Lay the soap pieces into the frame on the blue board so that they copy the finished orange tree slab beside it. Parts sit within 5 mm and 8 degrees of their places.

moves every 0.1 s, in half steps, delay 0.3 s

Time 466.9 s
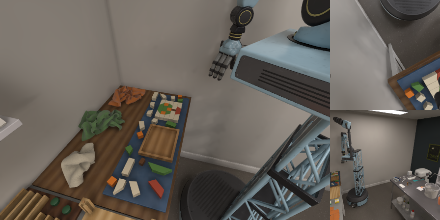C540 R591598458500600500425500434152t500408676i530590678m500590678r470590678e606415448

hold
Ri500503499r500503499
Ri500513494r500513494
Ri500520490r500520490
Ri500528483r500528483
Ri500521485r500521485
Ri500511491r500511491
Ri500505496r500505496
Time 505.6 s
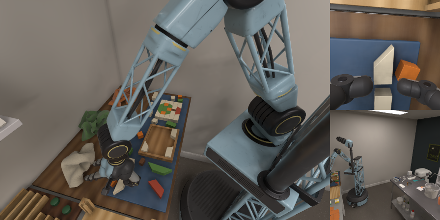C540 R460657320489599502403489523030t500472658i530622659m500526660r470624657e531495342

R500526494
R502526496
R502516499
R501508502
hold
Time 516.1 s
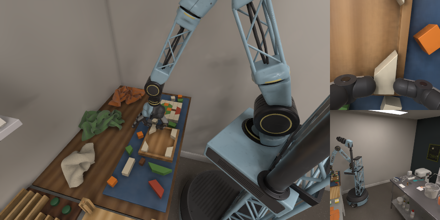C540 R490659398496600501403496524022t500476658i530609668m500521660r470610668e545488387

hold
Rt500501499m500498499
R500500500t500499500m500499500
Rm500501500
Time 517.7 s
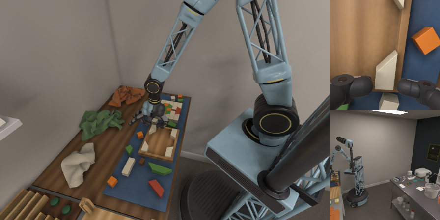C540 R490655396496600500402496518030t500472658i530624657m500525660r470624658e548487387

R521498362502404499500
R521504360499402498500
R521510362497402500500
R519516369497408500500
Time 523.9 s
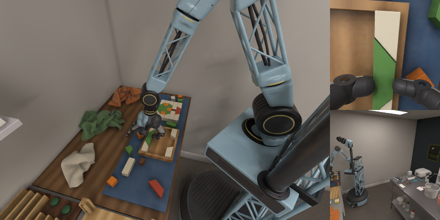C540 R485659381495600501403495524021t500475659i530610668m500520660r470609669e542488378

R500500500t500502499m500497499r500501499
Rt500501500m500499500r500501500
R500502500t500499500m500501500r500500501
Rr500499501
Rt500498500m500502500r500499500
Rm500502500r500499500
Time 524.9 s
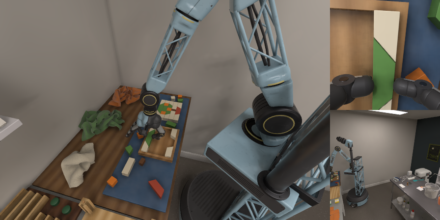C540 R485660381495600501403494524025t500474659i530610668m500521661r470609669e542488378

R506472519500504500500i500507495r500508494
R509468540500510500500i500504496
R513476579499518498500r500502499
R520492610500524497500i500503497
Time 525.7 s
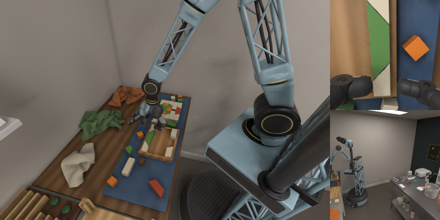C540 R487653396495600501406495534030t500472658i530620661m500525661r470624658e549485383

R503506519502504499500i500503497
hold
Ri500507494
hold
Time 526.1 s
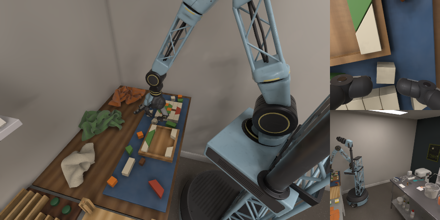C540 R490656414496600501412496547030t500472658i530619662m500525661r470623658e548488393

Ri500508493
Ri500503497
R500506500
R499518498
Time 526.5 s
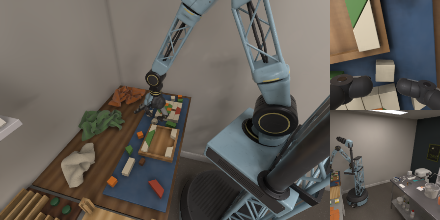C540 R490656414497600502412496547030t500472658i530622660m500525661r470623658e548488393

R499526498
R500526500
R500518500
hold
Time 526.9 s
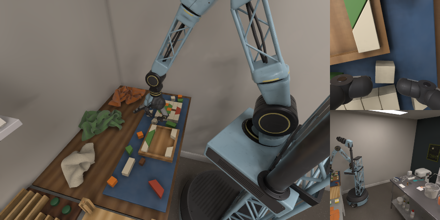C540 R490658414497600502412496547030t500472658i530624657m500525661r470623658e547489393

hold
hold
Rt500503500m500496499
Rt500505500m500494499
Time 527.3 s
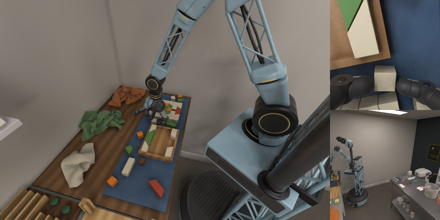C540 R490662414497600502412496547030t500472658i530625657m500525661r470623658e544491394

hold
Rt500504500m500495500
Rt500498500m500499500
Rt500500499i500498502m500497498r500500499
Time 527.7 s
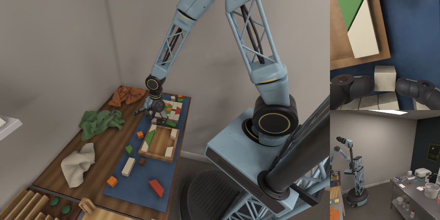C540 R490662414497600502412496547025t500474658i530625657m500523660r470623658e544491394

R503494500i500493506m500496498r500496503
R503480500t500503499i500493506m500496498r500495504
R500462494i500492506m500496499r500496503
R498446486500498500500i500492506r500499501
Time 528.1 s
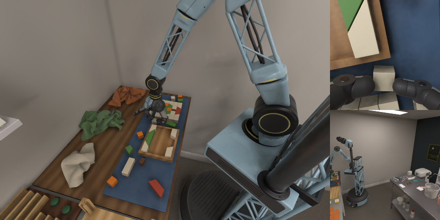C540 R490662414497600502412496547022t500475658i530624658m500520660r470621660e544491394

R498446464500494500500i500492506
R498458430500490500500i500492505r500502499
R494476399500486500500
R492490379500484500500
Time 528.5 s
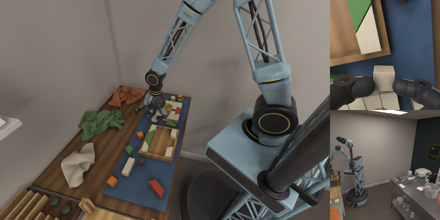C540 R490653412497600502411496546022t500475658i530614666m500520660r470613667e549487391

R494500372499484498500i500498501
R496504371499484498500i500498501r500499501
R494508375499484498500
R494512383500484500500
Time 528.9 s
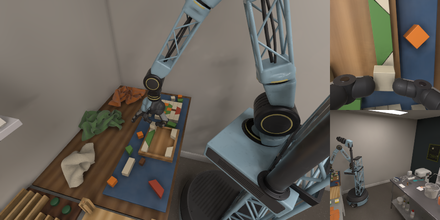C540 R490649391496600502407496537022t500475658i530607670m500520660r470614666e553483381

R496514408500488500500
R498512440497492500500
R499508472
hold
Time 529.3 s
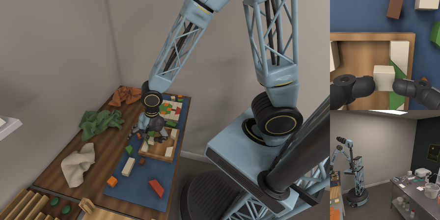C540 R489651367497600502404496527022t500475658i530605671m500520660r470613667e550482369

hold
R501500502
hold
hold
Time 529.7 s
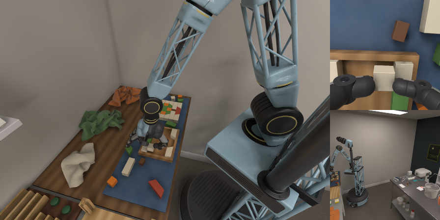C540 R489653361497600501403497525022t500475658i530605671m500520660r470613667e548483366

R500502503500498500500
R500508503t500502499r500501499
R500514503i500501500
R500518500i500502499r500502498
R500520500r500499500
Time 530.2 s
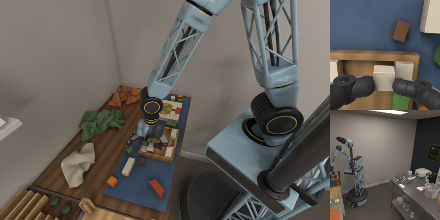C540 R489653361497600501403497524022t500475658i530605671m500520660r470613667e548483367

R500520500i500502499r500498501
R497516500r500496502
R496510498i500502499r500497502
R495504497
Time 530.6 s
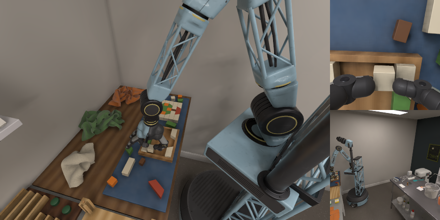C540 R489656362497600500403497524022t500475658i530607670m500520660r470613666e544485367

hold
R499500498
hold
hold
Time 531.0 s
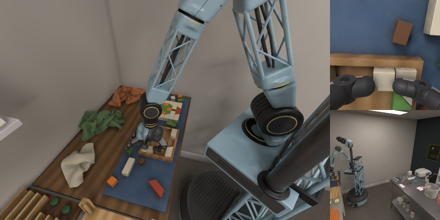C540 R488659361497600500403497524022t500475658i530609669m500520660r470610668e542487367

R500500500t500501499m500498499
Rt500500501m500499500
Rt500499500m500501500
R500500500
Rt500498500i500503498m500504500r500503498
Rt500497500i500509494m500505500r500509494
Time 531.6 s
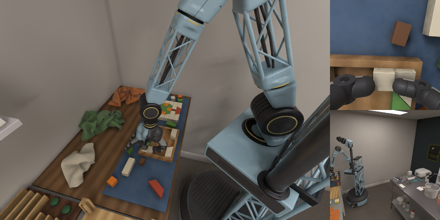C540 R488659361497600501403497524022t500475658i530609669m500520660r470609669e541487366

R500500500t500498500i500511492r500511492
Ri500510492r500510492
R500498500i500506495r500507494
R500490500
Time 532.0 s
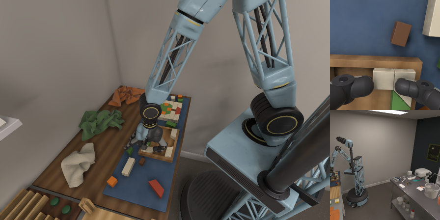C540 R487659361497600501403497524028t500473658i530616665m500524660r470615665e541487366

R502480499500502500500i500505496r500503498
R502472490500514500500
R506468479500528500500
R508476464500550500500
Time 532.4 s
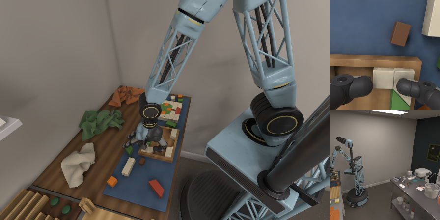C540 R487658361497600501403497524030t500472658i530622659m500525660r470623658e542487366

R512486453501568502500r500502498
R514496446502578499500r500502498
R512498444500578500500
R512498444500578500500
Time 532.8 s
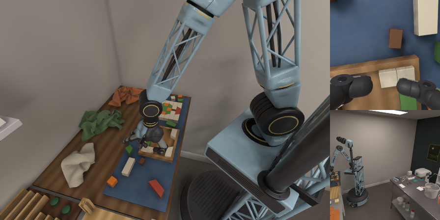C540 R489652356497600501412497548030t500472658i530625657m500525660r470623659e547483362

R514498443500578500500r500503497
R512500441500580500500
R512500441501584502500
R514500440501586502500
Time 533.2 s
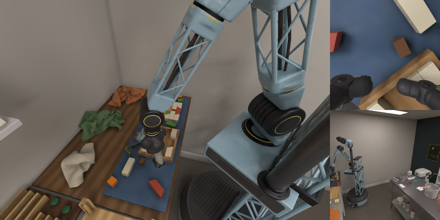C540 R492652344499600503452497588030t500472658i530625657m500525660r470622659e549483348

R516502436500588500500
R516508436500592500500
R514512440500588500500e507512441
R512516444500578500500e503514449
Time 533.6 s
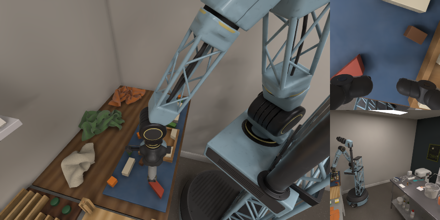C540 R495652332500600504510496599030t500472658i530625657m500525660r470622659e552483335

R511516455500564500500e498514464
R508516469500544500500
R504510483498524501500
R502506496
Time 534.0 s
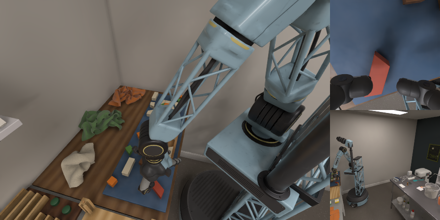C540 R498655320503600503565496576030t500472658i530625657m500525660r470622659e554486322

R500502500500502500500
R500500500
hold
R501504502
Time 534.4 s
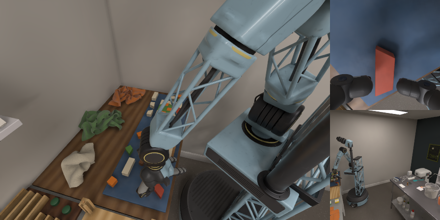C540 R498657317503600502576496565030t500472658i530625657m500525660r470622659e554488319

R501514502
R500524500
R500526500
R500520500
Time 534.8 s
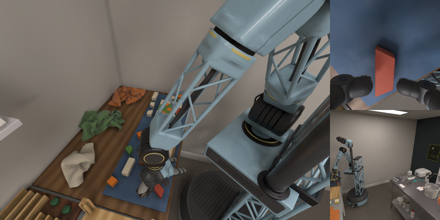C540 R498657317503600503576496565030t500472658i530625657m500525660r470622659e553488318

hold
R500502500
hold
hold
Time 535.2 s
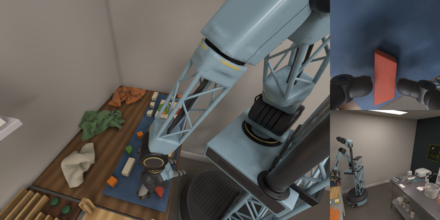C540 R499662317503600503576496565030t500472658i530625657m500525660r470622659e549490317

Rt500503500m500497500r500502498
Rt500505500m500495500
Rt500505500m500495500
Rt500504500m500495500
Rt500499500m500500499
Rt500500499i500498501m500497498r500502498
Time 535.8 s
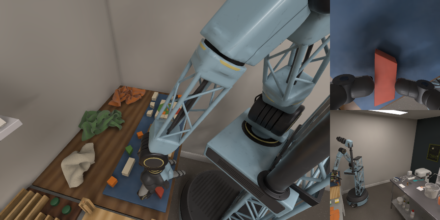C540 R498662317503600503576496565024t500475658i530625657m500522660r470622660e549491317

R500496500t500501498i500495505m500496497r500499501
R500482500i500493506m500495499r500496503
R503466503i500492506m500496499r500496503
R506450513500506500500t500502499i500492506r500496503e533468538
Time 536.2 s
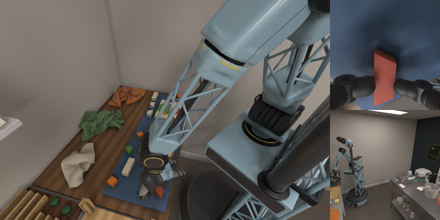C540 R498662317503600503576496565022t500476658i530623658m500521660r470621661e549491317

R509444532500516500500t500503499i500492505m500496498r500494504e534462558
R518454572500532500500i500492505r500494504
R530472604500548500500i500493504r500494504
R537488627500560500500r500494504
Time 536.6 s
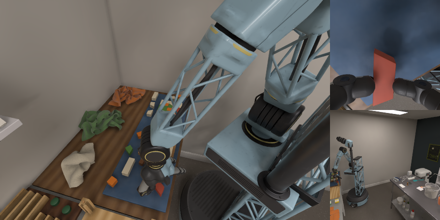C540 R499654318503600503578496563022t500475658i530614665m500520660r470616664e554487320

R539496636500564500500
R542504642502566499500
R540508637502566499500
R537512627502560499500
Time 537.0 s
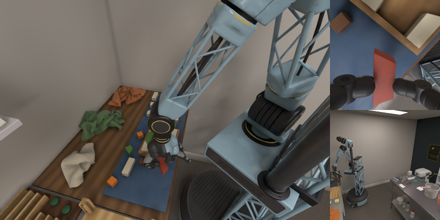C540 R505649340503600501595497532022t500475658i530606670m500520660r470608669e559481332

R531512608502550499500
R521512572502534499500
R512510538502518499500
R505506514
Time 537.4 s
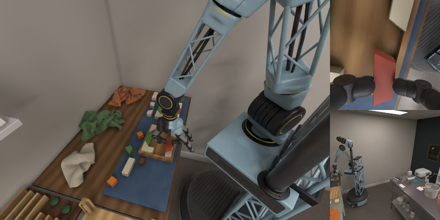C540 R512651367504600499599496488022t500475658i530606670m500520660r470607670e557479343

hold
hold
hold
R499500496
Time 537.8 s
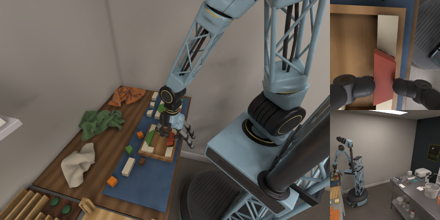C540 R514653374504600498597495476022t500475658i530606670m500520660r470607670e554480347

R499502493
R499504493t500502499i500501500
R500508497r500501499
R500514500i500502499
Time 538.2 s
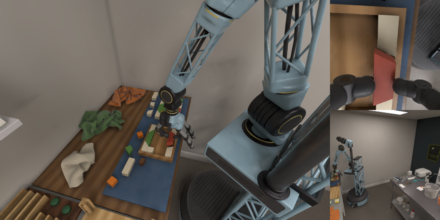C540 R514653374504600499597495476022t500475658i530606670m500520660r470607670e554480346

R501520502r500502499
R501524502r500502499
R503522500i500501499
R503516500i500501499r500501499
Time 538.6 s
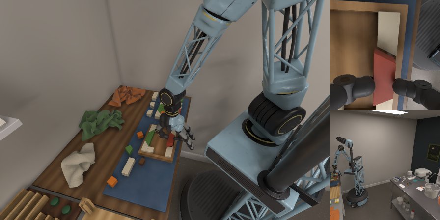C540 R514655373504600499597496476022t500475658i530608670m500520660r470607670e552481346

R504510499
R504506499
R504502499
hold
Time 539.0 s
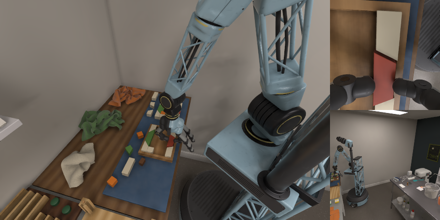C540 R514659373505600499597495476022t500475658i530609669m500520660r470609669e547484347

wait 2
R502500499t500501500m500498499
Rt500500501m500499500
Rt500499500m500501500
hold
Rt500498499m500502500
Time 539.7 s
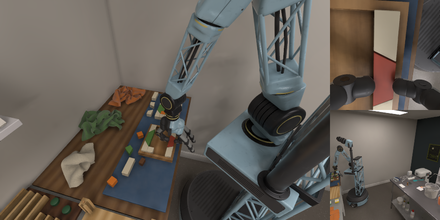C540 R515660373504600499597496476022t500475658i530609668m500520660r470610668e547484347

Rm500502500
Rt500497500i500505497m500505500r500505497
Rt500499500i500510493r500510493
R498490501i500511492r500511492
R498480501i500510493r500509493
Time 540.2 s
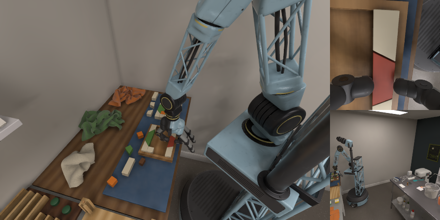C540 R515660373504600499597495476025t500473658i530609668m500521660r470610668e547484347

R484468506500492500500r500506495
R465464512500482500500i500504497
R429472525500468500500
R399484533500454500500r500501499
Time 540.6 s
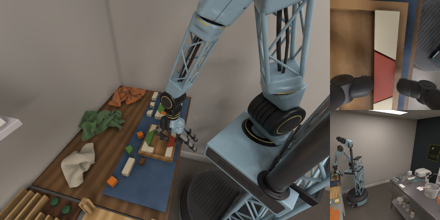C540 R515658373504600499597496476030t500472658i530620660m500525660r470621660e549483347

R378500540502444499500
R374510541500440500500
R381516540500444500500
R393520538500450503500r500502498
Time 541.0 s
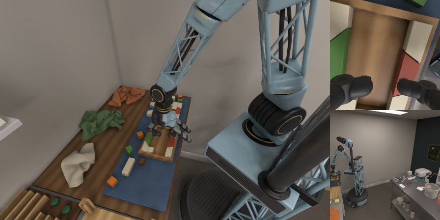C540 R502652377504600500600496497030t500472658i530625657m500526660r470624658e548483347

R425518526500464503500
R458514516500480503500
R484508506500492503500
Rr500503497
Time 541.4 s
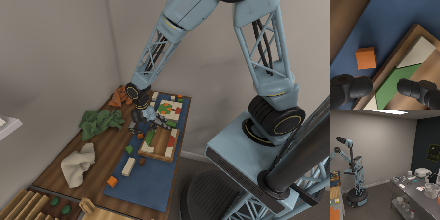C540 R477655385505600502593495537030t500472658i530625657m500526660r470623659e533492352

hold
hold
hold
R499512498
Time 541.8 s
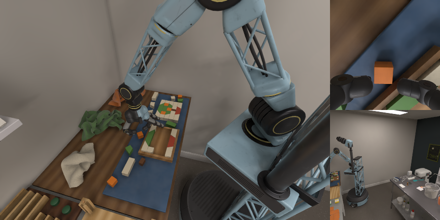C540 R472657387504600502589496546030t500472658i530625657m500526660r470623659e529495354

R500524497
R500526497
R500520500
R501510502
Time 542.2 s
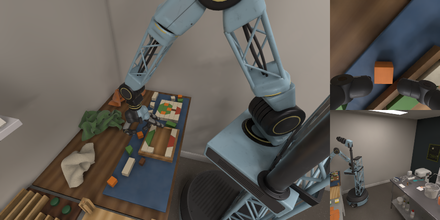C540 R471657387503600502589496545030t500472658i530625657m500526660r470622659e529495354

hold
R500500500
hold
Rt500502500m500498500r500502498
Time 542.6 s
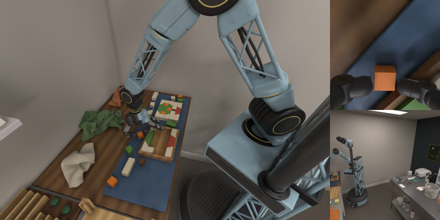C540 R471662387504600502589496545030t500472658i530625657m500526660r470622659e526498355

Rt500505500m500495500
Rm500495500
Rt500504500m500495500
Rt500503500m500495500
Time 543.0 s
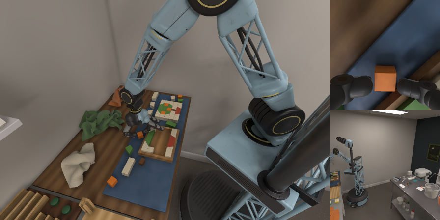C540 R471662387504600502589496545030t500472658i530625657m500525660r470622659e526498355

Rt500499500m500498499
Rt500500499i500497503m500496498r500500499
Ri500494505r500497503
R500498500t500503498i500492506m500495498r500496503
